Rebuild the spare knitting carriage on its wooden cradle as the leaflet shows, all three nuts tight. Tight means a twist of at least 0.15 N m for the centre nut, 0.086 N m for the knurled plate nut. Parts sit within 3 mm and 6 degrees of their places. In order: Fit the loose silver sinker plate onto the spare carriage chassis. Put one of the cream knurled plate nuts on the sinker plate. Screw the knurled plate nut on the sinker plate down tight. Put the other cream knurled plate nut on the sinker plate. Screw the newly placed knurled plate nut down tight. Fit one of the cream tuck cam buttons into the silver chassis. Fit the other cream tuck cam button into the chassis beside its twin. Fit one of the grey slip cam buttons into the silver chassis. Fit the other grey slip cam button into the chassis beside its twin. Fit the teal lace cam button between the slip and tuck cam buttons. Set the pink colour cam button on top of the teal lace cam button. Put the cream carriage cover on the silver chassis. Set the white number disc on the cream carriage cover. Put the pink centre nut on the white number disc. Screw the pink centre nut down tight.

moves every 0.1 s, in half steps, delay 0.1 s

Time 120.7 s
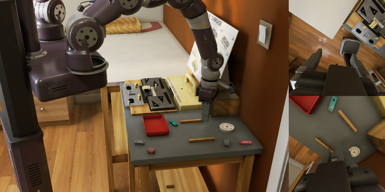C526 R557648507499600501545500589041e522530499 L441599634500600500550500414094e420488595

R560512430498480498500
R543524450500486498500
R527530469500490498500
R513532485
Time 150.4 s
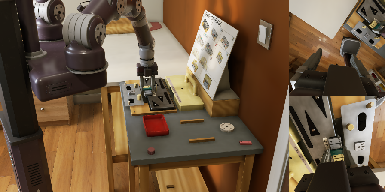C526 R500659595500600500401500489042e482548553 L441600635500600499550500414094e420489595

R500512498
R500508498
R500504498
hold
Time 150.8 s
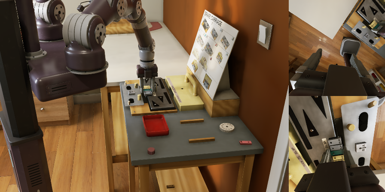C526 R500661595500600500401500489042e482550553 L441600634500600500550500414094e420489595

hold
hold
R500498498500502500510
R500498498500502500505
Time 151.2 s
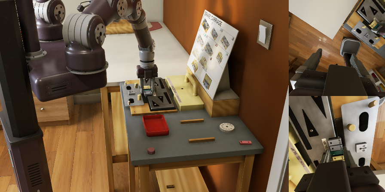C526 R500661595500600500401500489046e482551553 L441600634500600500550500414094e420489595

hold
hold
R500488496500498500500
R497468494
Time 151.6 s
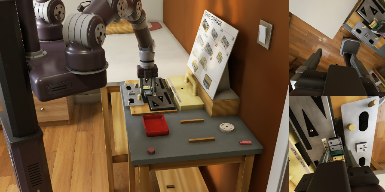C526 R501661595500600500401500490047e482551553 L441600634500600499550500414094e420489595

R496456484500492500500
R495456466500484500500
R490466441500470500500
R488480415500456500500
